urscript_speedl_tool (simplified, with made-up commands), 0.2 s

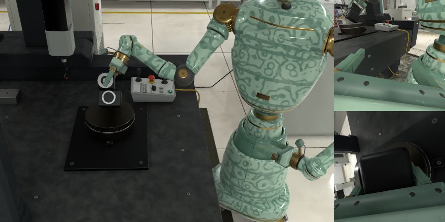R -242 893 1424, -43 70 -57, -3 63 78, 80. L 447 1031 1195, -70 7 71, 70 27 66, 110. Camera 1093, 2 58 81, 100 -3 0

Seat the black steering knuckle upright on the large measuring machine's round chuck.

right: speedl(in_tool([-0.016, -0.046, 0.036, -0.56, -0.03, -0.25]), a=5)
right: rq_move(93)
left: speedl(in_tool([0.000, 0.000, 0.000, 0.00, 0.00, 0.00]), a=5)
left: rq_move(0)
